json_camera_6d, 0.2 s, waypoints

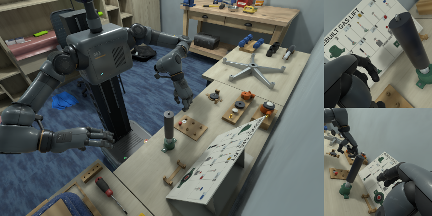R -231 123 587, 36 47 80, 91 -36 -20, 96, tips 17 -13 122, 29 106 123, 6 107 125, -18 107 121. L 98 -7 833, 5 73 68, -53 -56 63, 22, tips 17 -20 108, 26 -74 109, 6 -44 75, -13 -40 66. Base. Camera 1525, -4 -73 -69
{"right": {"position": [-0.231, 0.123, 0.587], "rotation": [-0.200, -0.805, 0.559, 0.910, -0.364, -0.199], "gripper": 0.096, "thumb": [0.017, -0.013, 0.122], "index": [0.029, 0.106, 0.123], "middle": [0.006, 0.107, 0.125], "ring": [-0.018, 0.107, 0.121]}, "left": {"position": [0.098, -0.007, 0.833], "rotation": [-0.846, 0.392, -0.360, -0.530, -0.562, 0.635], "gripper": 0.022, "thumb": [0.017, -0.020, 0.108], "index": [0.026, -0.074, 0.109], "middle": [0.006, -0.044, 0.075], "ring": [-0.013, -0.040, 0.066]}, "base": [0.000, 0.000, 0.000]}

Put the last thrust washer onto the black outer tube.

{"right": {"position": [-0.231, 0.123, 0.587], "rotation": [-0.199, -0.804, 0.560, 0.910, -0.364, -0.199], "gripper": 0.096, "thumb": [0.017, -0.013, 0.122], "index": [0.029, 0.106, 0.124], "middle": [0.006, 0.107, 0.125], "ring": [-0.018, 0.107, 0.121]}, "left": {"position": [0.112, 0.001, 0.880], "rotation": [-0.835, 0.403, -0.374, -0.548, -0.551, 0.630], "gripper": 0.019, "thumb": [0.017, -0.021, 0.108], "index": [0.026, -0.071, 0.109], "middle": [0.006, -0.044, 0.075], "ring": [-0.013, -0.040, 0.066]}, "base": [0.000, 0.000, 0.000]}
